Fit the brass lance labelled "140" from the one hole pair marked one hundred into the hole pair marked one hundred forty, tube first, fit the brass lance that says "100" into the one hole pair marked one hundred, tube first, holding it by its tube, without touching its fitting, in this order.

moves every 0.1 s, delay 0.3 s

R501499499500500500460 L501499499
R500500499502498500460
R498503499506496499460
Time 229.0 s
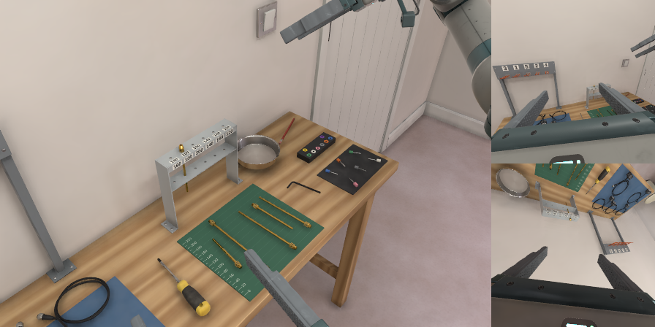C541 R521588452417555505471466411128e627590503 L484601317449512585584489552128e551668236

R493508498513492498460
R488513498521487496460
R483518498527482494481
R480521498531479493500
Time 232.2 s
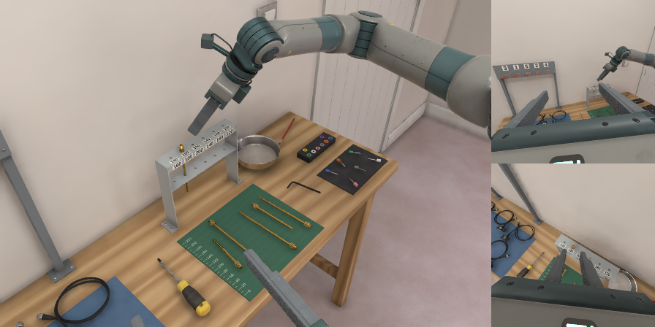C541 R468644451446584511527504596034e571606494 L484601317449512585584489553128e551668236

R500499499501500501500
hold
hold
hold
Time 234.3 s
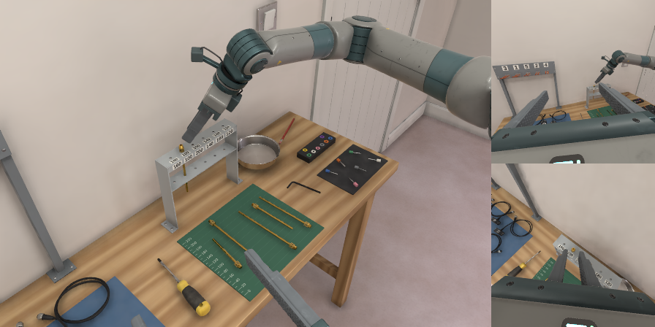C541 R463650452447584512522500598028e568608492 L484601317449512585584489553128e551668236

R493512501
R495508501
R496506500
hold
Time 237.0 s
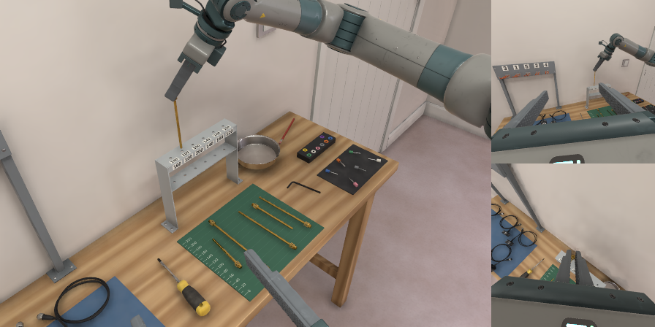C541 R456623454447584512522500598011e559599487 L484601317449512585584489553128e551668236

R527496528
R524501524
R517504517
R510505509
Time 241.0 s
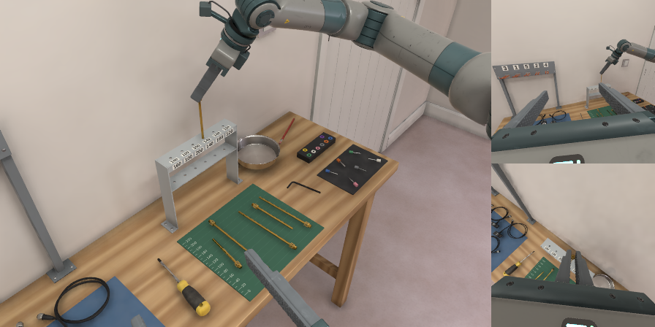C541 R468633467447584512522500598011e576601496 L484601317449512585584489552128e551668236

R502513499
R501507499
R501504499
R501503499
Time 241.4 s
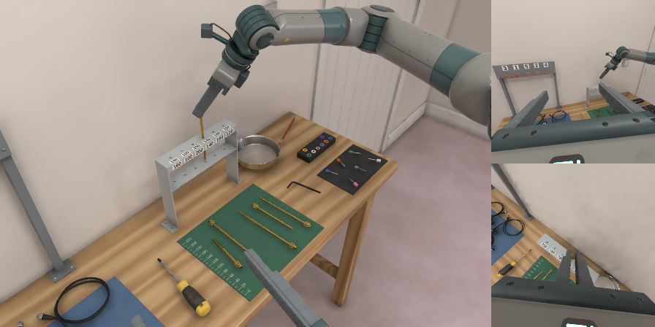C541 R468644467447584512522500598011e578603497 L484601317449512585584489552128e551668236

R501503499
hold
hold
hold
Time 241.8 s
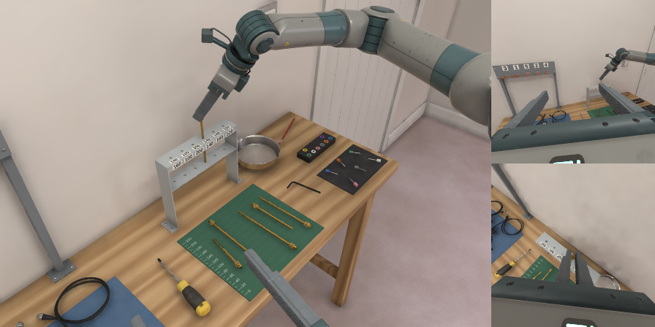C541 R468646467447584512522500598011e579604497 L484601317449512585584489553128e551668236

R502504498
R502512498
R502522499
R501528499
R501528499
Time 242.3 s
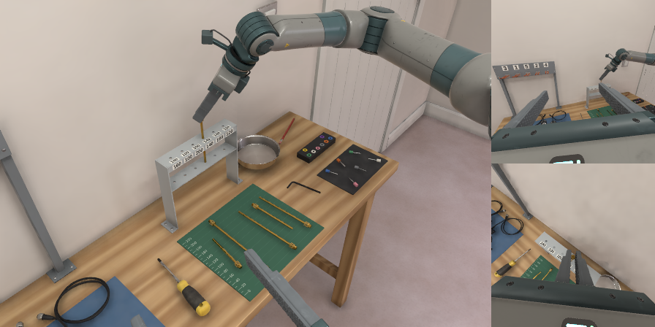C541 R468647467447584512522500598011e579604497 L484601317449512585584489552128e551668236

R501523499
R501514499
R501507499500500500523
R501503499
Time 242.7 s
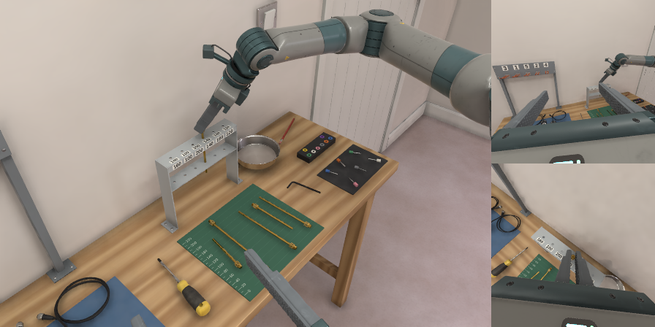C541 R468655467447584512522500598011e580607497 L484601317449512585584489553128e551668236

hold
hold
hold
hold
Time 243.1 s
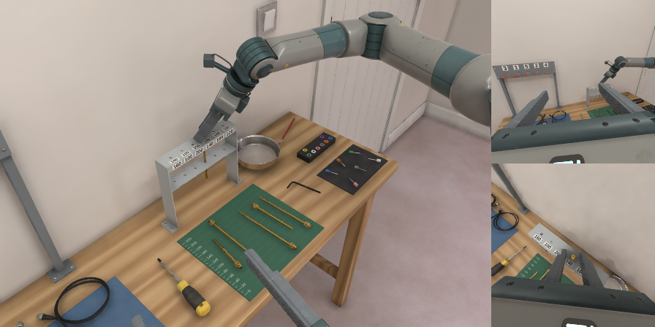C541 R468660467447584512522500598034e580608497 L484601317449512585584489552128e551668236

hold
hold
R502498499
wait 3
R504494498
R507490497
R512483494
R516480490499502500500
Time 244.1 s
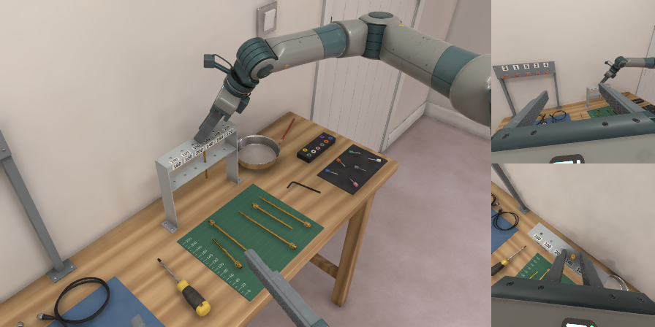C541 R469660467447584512522500598034e580608497 L484601317449512585584489553128e551668236

R518481483494513501500
R518487476488525502500
R517493469484533503500e486501495
R517497465482536504500
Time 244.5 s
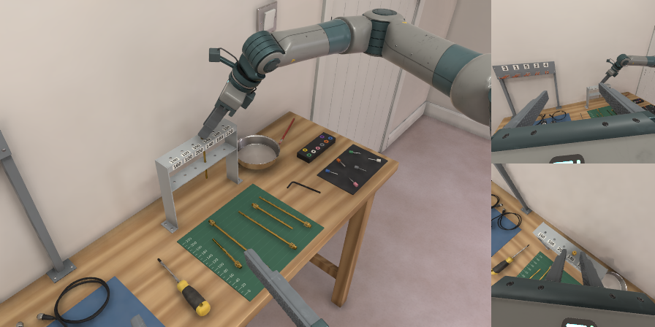C541 R473655465447584512524501597034e582606498 L484601317449512585584489552128e551668236

R517498464482535504500
R516501465483535505500
R514505469483536505500
R511511472482538506500
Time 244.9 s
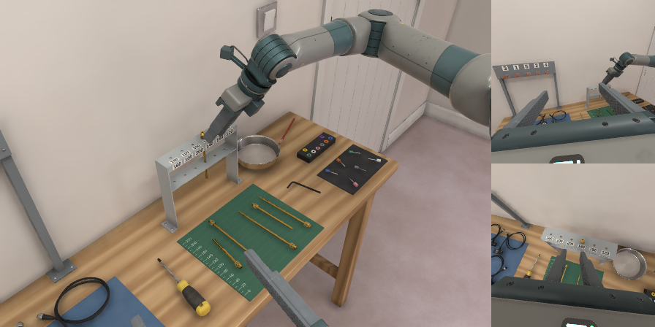C541 R478653454449585516558520579034e579606497 L484601317449512585584489553128e551668236

R508516477482539506500
R506519480482538507500
R505522482483537507500
R505522482483537508500
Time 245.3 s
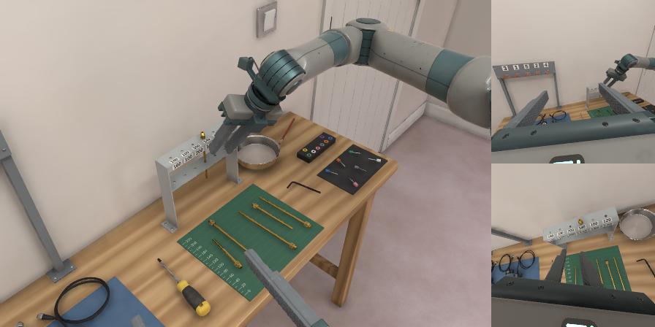C541 R483655444451585520583538541034e572610494 L484601317449512585584489553128e551668236

R505522482484537508500
R505522482484537508500
R505522482484537509500
R505522482485538510500
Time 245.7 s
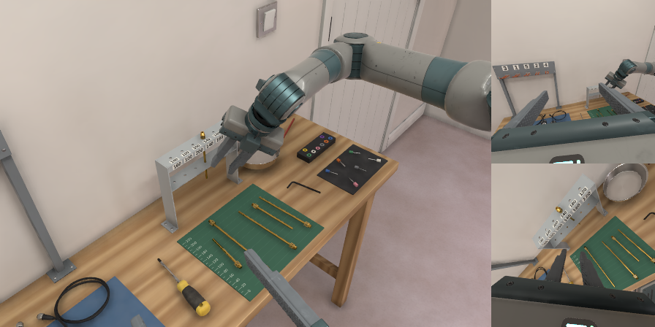C541 R484663437454585524587549492034e566617489 L484601317449512585584489553128e551668236

R505522482485538510500
R505522482485537510500e485522481
R505522482485537510500e484511484
R505522483486537511500e482501486
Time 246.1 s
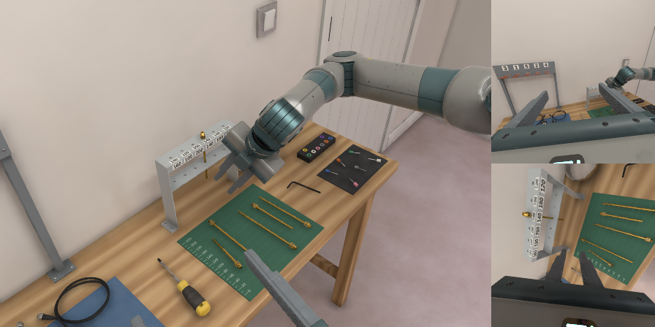C541 R485670432456585527570552451034e560626484 L484601317449512585584489553128e551668236

R504522483486537512500e482501485
R504522483486537512500e482501485
R505522482486537512500e481500484
R505522482487537513500e479497483
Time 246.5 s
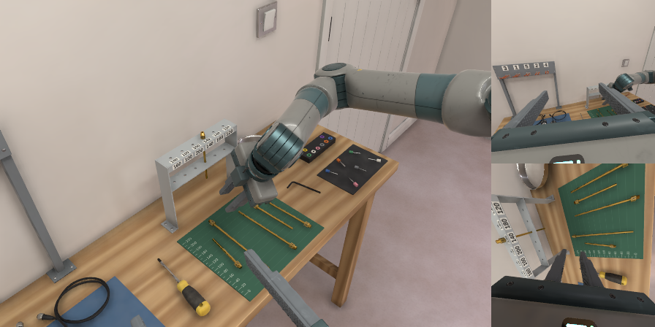C541 R486680425459585532528545415034e555632478 L484601317449512585584489553128e551668236

R505522482487537513500e479495483
R505522483487537514500e479495482
R505522483487538514500e479496481
R505521483487538515500e479496480
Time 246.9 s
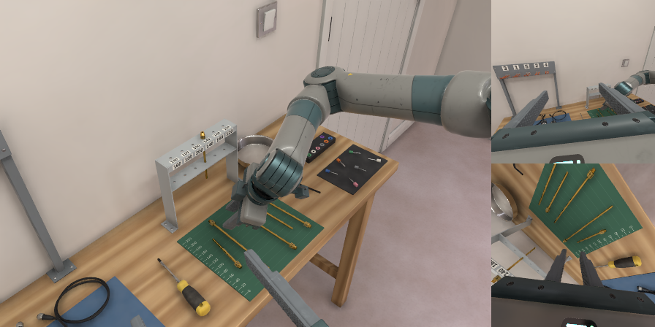C541 R488688419461585536481531407034e549631473 L484601317449512585584489553128e551668236

R504520485489534513500e480495480
R504519487491527511500e486501483
R503515492494517507500e492505487
R503511495
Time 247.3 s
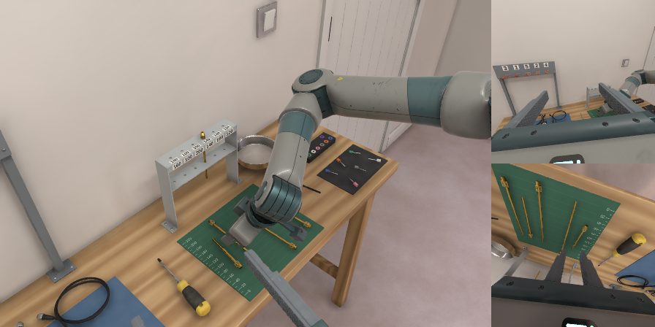C541 R489695414464584540442513420034e541630467 L484601317449512585584489553128e551668236

hold
hold
hold
hold
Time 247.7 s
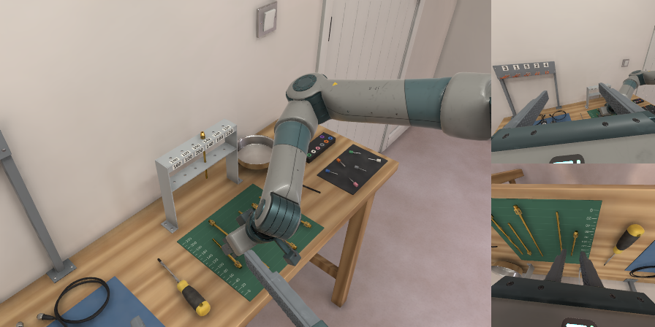C541 R489702411466584542423500436034e538631462 L484601317449512585584489552128e551668236

hold
hold
R500500500
hold
hold
R501499500
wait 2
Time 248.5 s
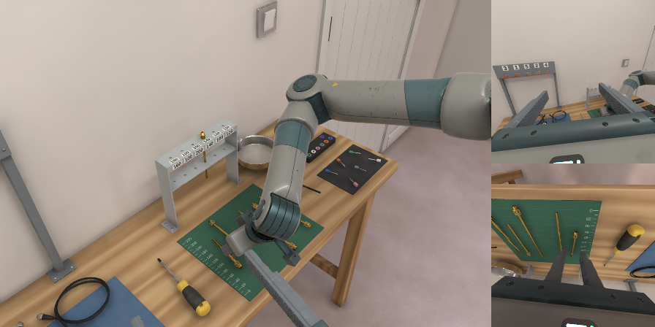C541 R489702411466584542423500436034e538631462 L484601317449512585584489553128e551668236

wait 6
R500503501500500500490
R498508503
R497516506500501500500
R496520507
R496521507
R497518505
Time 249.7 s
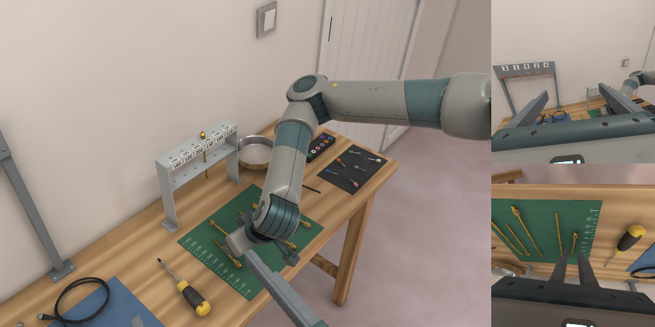C541 R489703411466584542423500436024e538632462 L484601317449512585584489552128e551668236

R499514503
R500512501
R501509500
R500506500
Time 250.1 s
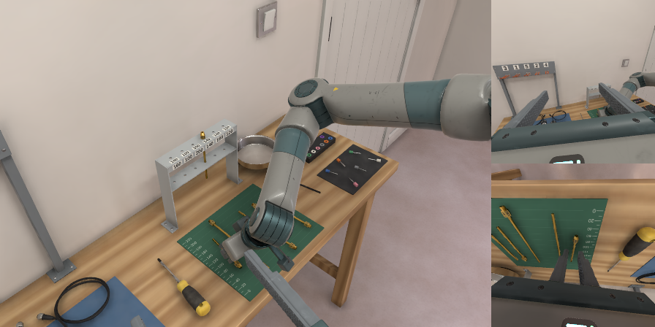C541 R487710414466584542422500437024e540634462 L484601317449512585584489553128e551668236

hold
hold
hold
R501499499500501500476
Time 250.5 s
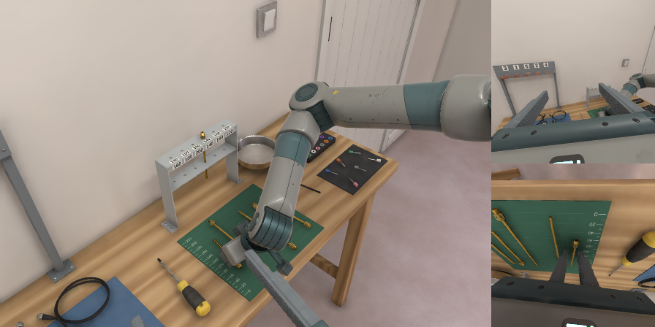C541 R487714414466584542422500437024e540636462 L484601317449512585584489553128e551668236

hold
hold
R501499500
hold
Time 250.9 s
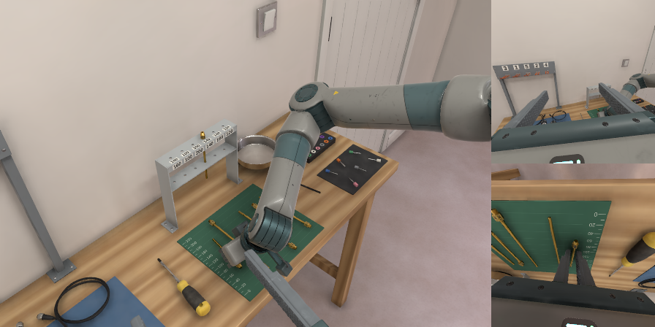C541 R487715414466584542422500438005e540636462 L484601317449512585584489553128e551668236

hold
R501493500
R501486500
R501475500e496487503
R500467501501498500500e495482504
R499463503505488497500e495475507
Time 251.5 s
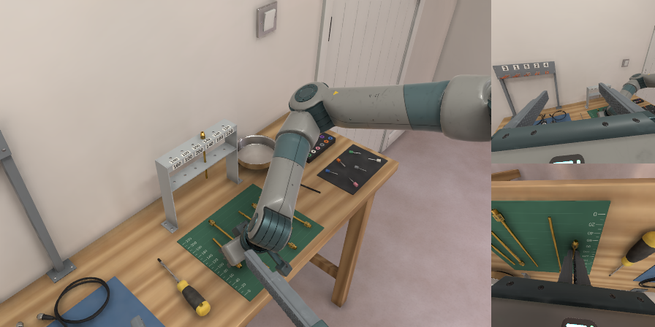C541 R487714414466584542422500438004e540636462 L484601317449512585584489552128e551668236

R498464505510477493500
R497466507513469490500
R497468508515466489500
R496470509517465489500
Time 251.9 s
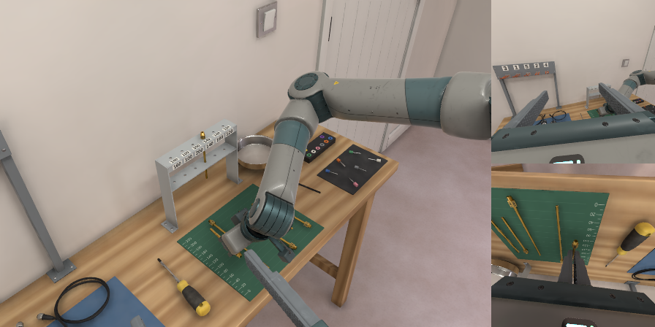C541 R486703414464583542427503431004e539631464 L484601317449512585584489552128e551668236

R496470508517464489500
R496470508518464489500e502470510
R496470508519465489500e502468510
R496470508520465489500e503468510
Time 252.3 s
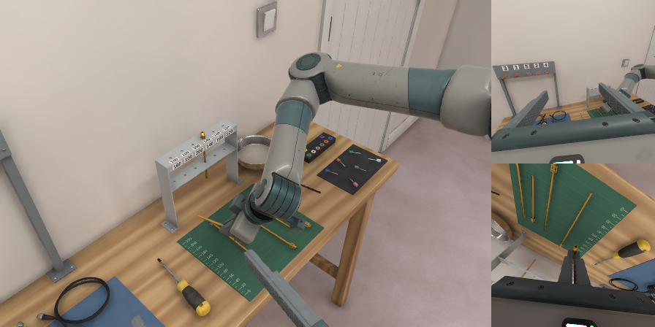C541 R485692417458581541463526411004e539620468 L484601317449512585584489552128e551668236

R496470508520466489500e504469509
R496469508521466489500
R497469508521466490500
R497469507522466490500
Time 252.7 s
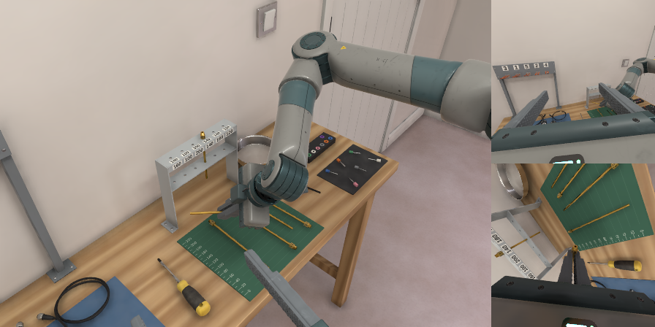C541 R483682420451578540507549413005e540609472 L484601317449512585584489552128e551668236

R497470508523467490500
R496470508524468490500
R496470508524468491500e510472508
R496469507525468491500
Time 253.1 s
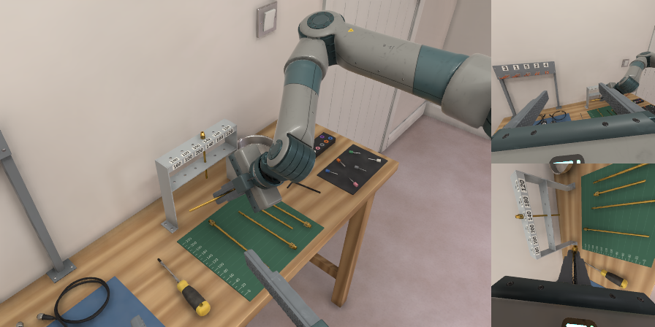C541 R482673423445575538542563435005e543599475 L484601317449512585584489552128e551668236

R496469508525468491500
R496469508526469491500
R497470508526469491500
R497470508527470492500
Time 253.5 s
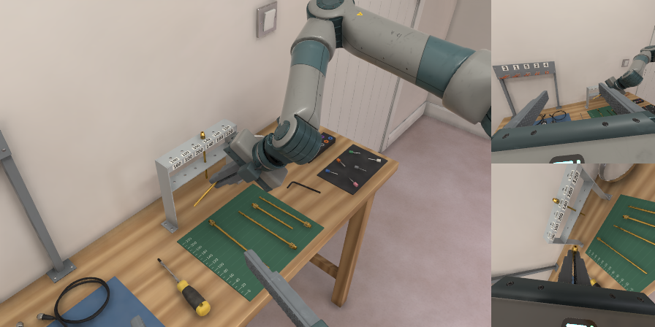C541 R480661426438570536570570483005e547590478 L484601317449512585584489552128e551668236

R496469507528470492500e515477508
R496469508531469492500e515477507
R494470509532469492500e517488510
R489475516529472493500e520496512
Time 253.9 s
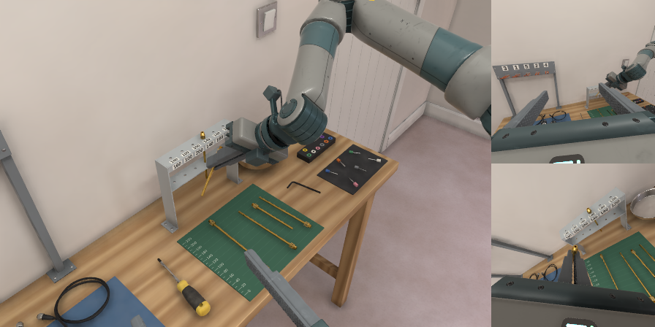C541 R478651429433566533574559532005e552582482 L484601317449512585584489552128e551668236

R482480524525477494500e522502515
R474486534523480495500e524510518
R468492540522481496500
R467497541521482496500
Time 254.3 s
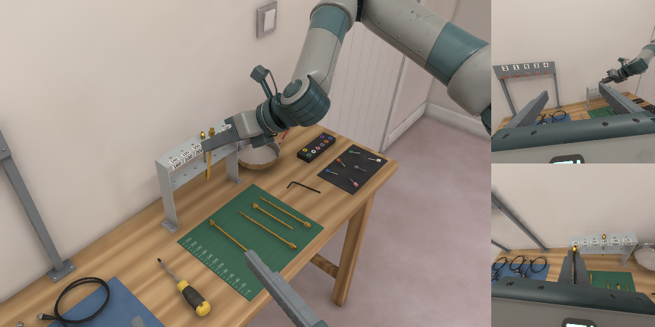C541 R475641433427561531559533574005e559577485 L484601317449512585584489552128e551668236

R471500536518484497500e515511510
R479504526512490498500e507515506
R487508516e502512503
R493508508e498507500
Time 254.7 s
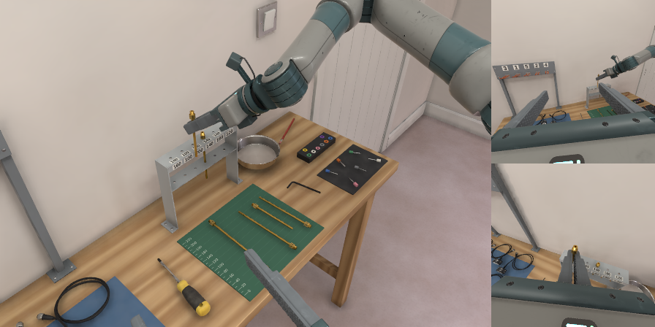C541 R464639447424558530541508591005e567580491 L484601317449512585584489553128e551668236

R497506503
R499503501
hold
R501499499
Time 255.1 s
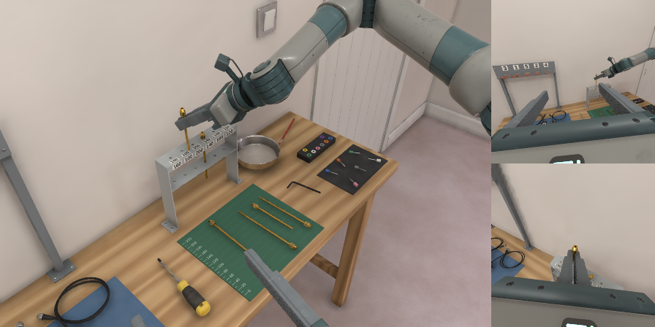C541 R459642453423557529536501593005e569584493 L484601317449512585584489553128e551668236

hold
hold
R501498499501499500500
hold
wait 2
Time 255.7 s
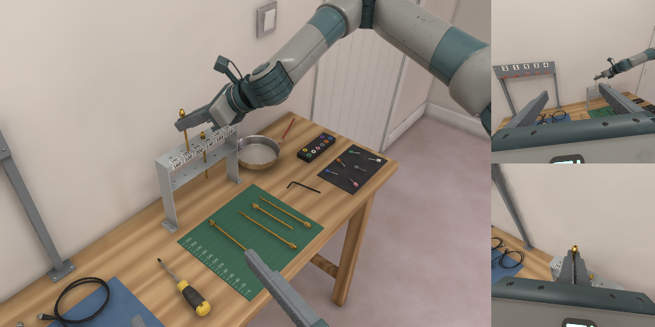C541 R459643454423557529536501593005e569584492 L484601317449512585584489553128e551668236

hold
hold
hold
R502498498
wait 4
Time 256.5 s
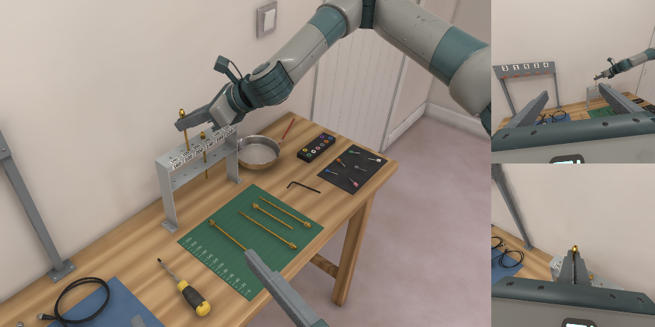C541 R459643454423557529535500594005e569585493 L484601317449512585584489553128e551668236

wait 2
R499500499501500502500
R498501499501500504500
R498502499501500504500
R500503500
hold
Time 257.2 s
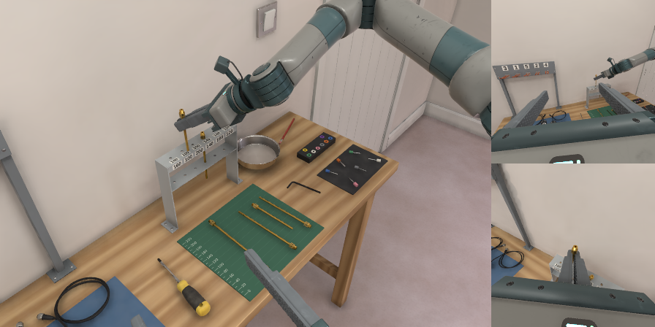C541 R458643453422556529535500594005e569585493 L484601317449512585584489553128e551668236

hold
hold
R501499498500500500509
hold
